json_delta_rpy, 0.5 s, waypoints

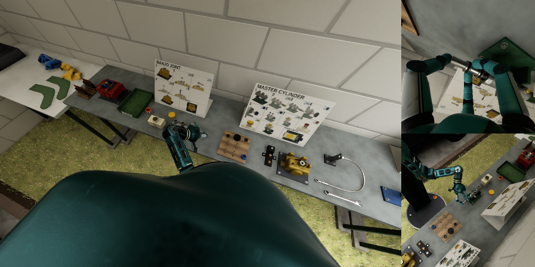R 461 229 76, 64 5 -76, -8 100 0, 35, tips 0 -43 152, 16 9 152, -14 8 152. Base. Camera 89 28 801, 44 21 -87, 43 -90 0

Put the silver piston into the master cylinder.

{"arm": {"position": {"x": -1.3, "y": 13.2, "z": -0.3}, "grip": 0.14, "thumb": {"thumb_x": 0.0, "thumb_y": 11.8, "thumb_z": -2.5}, "index": {"index_x": -16.2, "index_y": -8.1, "index_z": -8.3}, "middle": {"middle_x": 16.8, "middle_y": -7.9, "middle_z": -9.0}}}
